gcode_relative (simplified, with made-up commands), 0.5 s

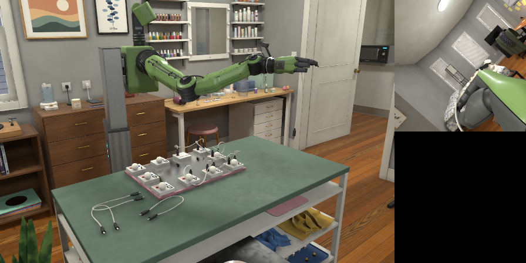R 559 -744 1306, 96 -28 -8, -27 -96 10, 0, tips 13 36 125, 16 58 126, 6 44 65, -10 42 59. Base. Camera -291 -1722 1415, 34 89 -29, 93 -36 -2

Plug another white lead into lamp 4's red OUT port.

G91 G1 X1.5 Y13.0 Z0.1 A9.4 B-6.7 C-3.6 S0.5
